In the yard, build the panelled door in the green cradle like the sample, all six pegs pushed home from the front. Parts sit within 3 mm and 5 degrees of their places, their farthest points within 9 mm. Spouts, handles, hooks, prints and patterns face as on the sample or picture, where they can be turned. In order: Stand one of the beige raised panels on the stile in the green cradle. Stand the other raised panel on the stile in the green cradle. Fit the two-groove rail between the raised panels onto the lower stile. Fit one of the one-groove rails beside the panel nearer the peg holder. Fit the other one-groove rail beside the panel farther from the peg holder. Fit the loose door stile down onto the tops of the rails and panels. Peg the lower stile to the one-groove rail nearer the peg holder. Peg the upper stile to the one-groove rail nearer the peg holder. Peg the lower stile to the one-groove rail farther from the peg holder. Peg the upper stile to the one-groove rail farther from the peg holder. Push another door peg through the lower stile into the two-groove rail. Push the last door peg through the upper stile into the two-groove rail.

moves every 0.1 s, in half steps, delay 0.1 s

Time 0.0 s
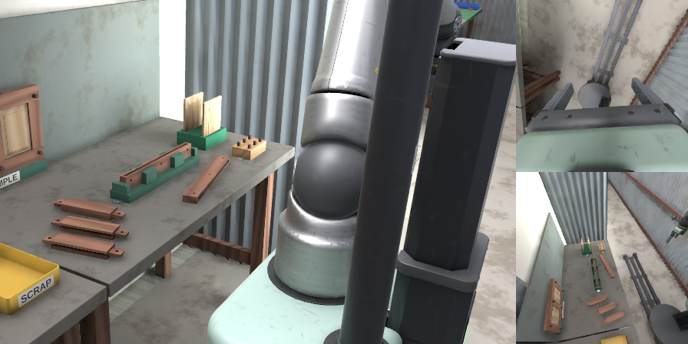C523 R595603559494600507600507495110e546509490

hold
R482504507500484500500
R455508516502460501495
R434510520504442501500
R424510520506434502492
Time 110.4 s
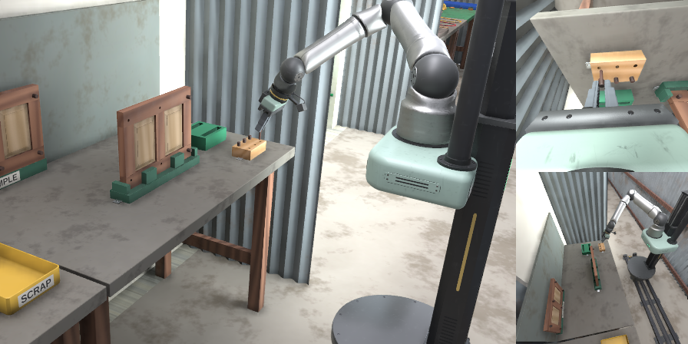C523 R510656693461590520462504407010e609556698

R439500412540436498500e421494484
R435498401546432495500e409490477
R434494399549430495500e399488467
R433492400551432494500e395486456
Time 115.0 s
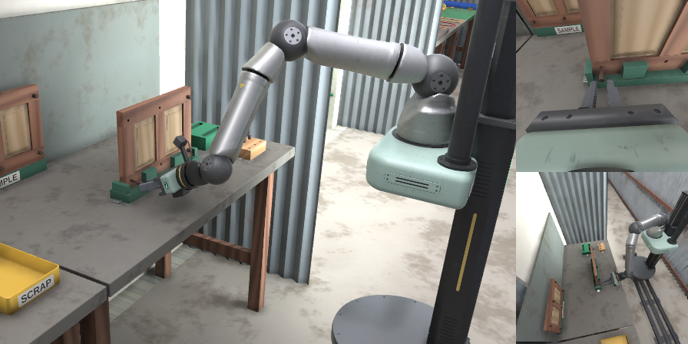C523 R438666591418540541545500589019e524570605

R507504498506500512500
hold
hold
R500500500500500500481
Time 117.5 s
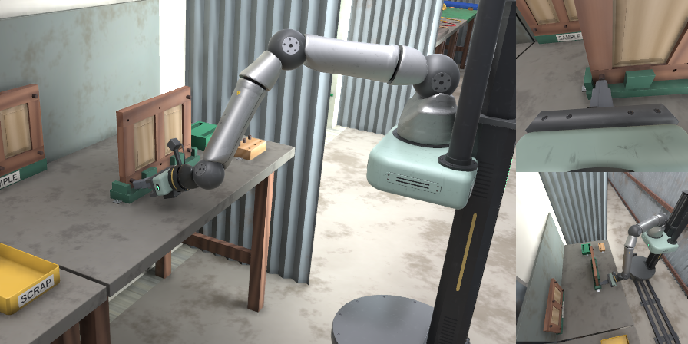C523 R431667595416536541544500590000e523575606

R494496508
R515498494
R538498484498502503500e501490498
R555496494484508505500
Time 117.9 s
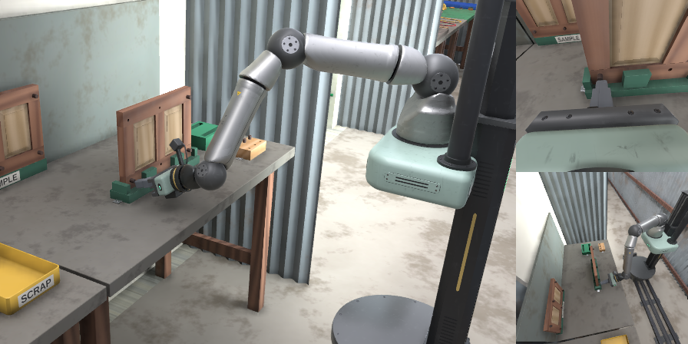C523 R435666593416534542545501589000e524574605

R559494525464518507510
R557492554446528511507
R553492572435534513505e516466603
R552492580431536515500e524470620
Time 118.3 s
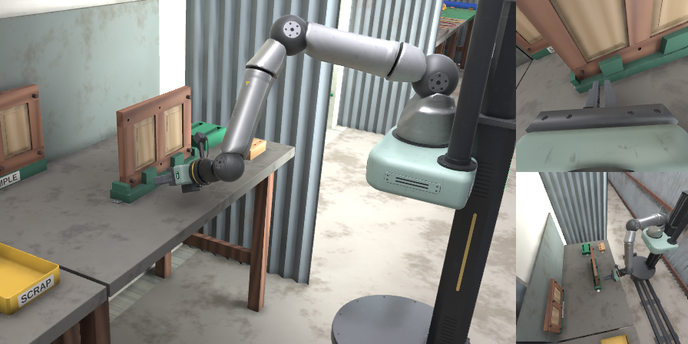C523 R447665603421544543560536572005e526566620

R552494580429538516503e533476621
R552492580429540516500
R552494580432542513500
R552492580435544513500
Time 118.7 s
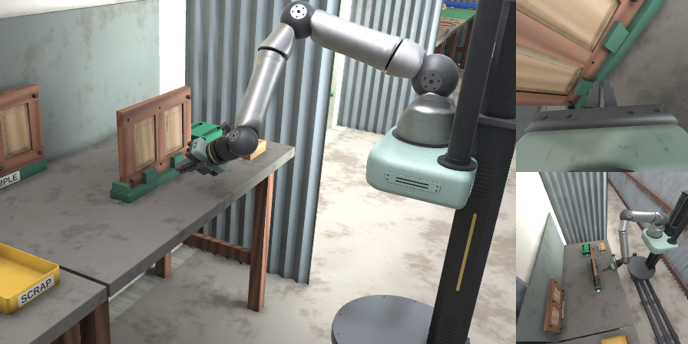C523 R459663621428557539568570522007e535561647

R553492579436546511505e567496613
R553492579439550511500e576502612
R552492580439552511507
R550492579441554510500
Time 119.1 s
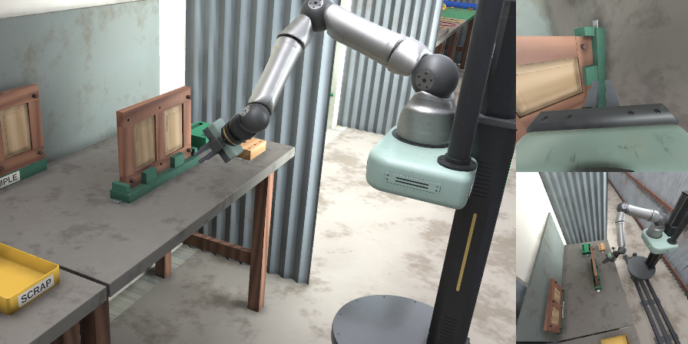C523 R471661639436569534557572461019e552560671

R553492579444556507505
R551492578447558507500
R553492579448562505500e589512564
R553494579451564505500e590512557
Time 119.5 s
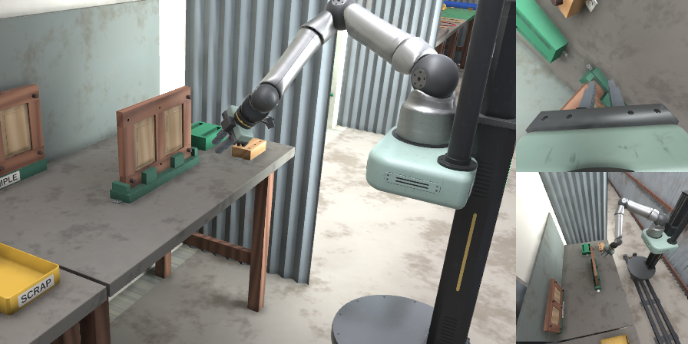C523 R483659656447579529524548415024e571562687

R553492579454564505500e586510546
R553490579455566503500e583510539
R551492578456564501500e578514533
R541502567462556501500
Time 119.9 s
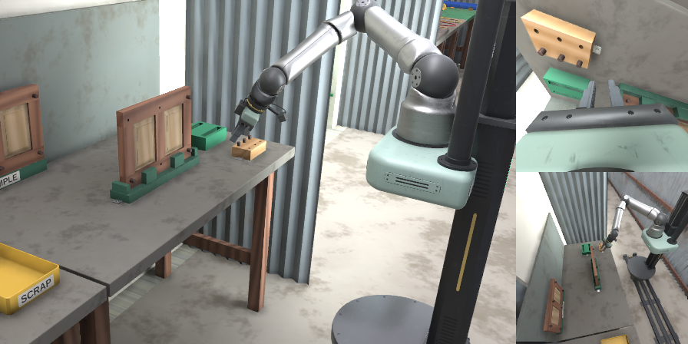C523 R494657674458588524476514404024e591564696

R527514556469546501500
R506532538482526501500
R488544521494508501500
R483540509500502500500
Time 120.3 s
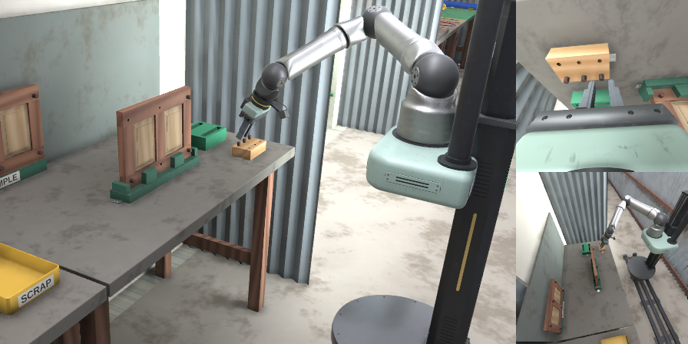C523 R497664683462591519455499411024e595570699

R488528506e489528501
Re494516501
R500504500
R500500500
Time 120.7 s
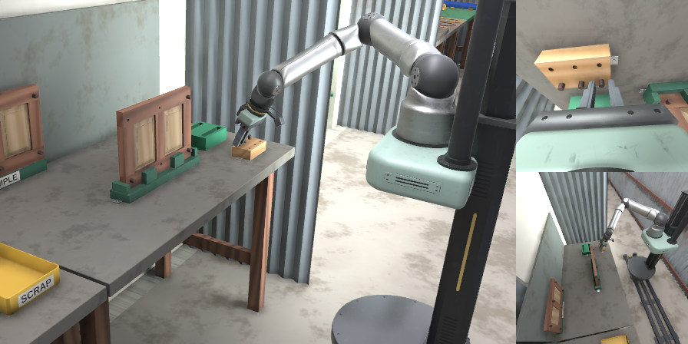C523 R495667683462591519455500411024e594574699

hold
hold
hold
R500500500500500500476
hold
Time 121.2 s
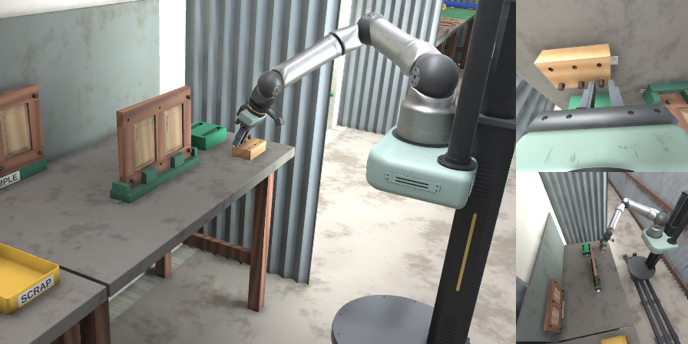C523 R495667683462591519455500411022e593574699

hold
hold
R500490500
R500472500
